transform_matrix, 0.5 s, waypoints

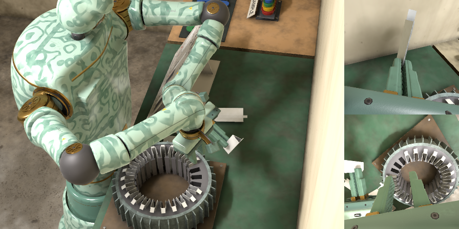R 471 -149 303, 2 15 -99, -31 -94 -15, 26. L 507 -9 214, 87 -29 -39, -36 -93 -10, 5. Base. Camera 824 -1024 1448, -30 63 -72, 93 37 -6
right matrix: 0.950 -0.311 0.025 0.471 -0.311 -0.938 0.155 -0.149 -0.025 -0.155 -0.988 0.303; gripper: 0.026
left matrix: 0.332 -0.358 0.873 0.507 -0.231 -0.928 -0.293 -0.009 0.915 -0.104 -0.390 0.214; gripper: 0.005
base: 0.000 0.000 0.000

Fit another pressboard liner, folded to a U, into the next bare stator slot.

right matrix: 0.899 -0.434 0.055 0.515 -0.434 -0.866 0.248 -0.128 -0.060 -0.247 -0.967 0.385
left matrix: -0.023 -0.433 0.901 0.517 -0.246 -0.871 -0.425 -0.060 0.969 -0.232 -0.086 0.267; gripper: 0.004
